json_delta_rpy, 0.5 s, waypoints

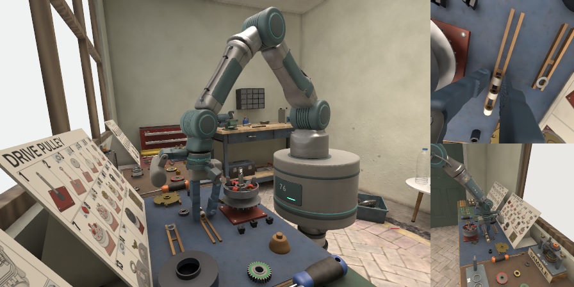R 598 103 18, 6 -1 -100, 99 -11 6, 25. Base. Camera 789 606 300, -44 -88 -16, -89 46 -5

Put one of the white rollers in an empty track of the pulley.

{"arm": {"position": {"x": 0.0, "y": 0.0, "z": 5.9}, "rotation": {"roll": 0.0, "pitch": -0.1, "yaw": 0.0}, "grip": 0.12}, "base": {"forward": 0.1, "left": -0.1, "turn_left": 0.0}}
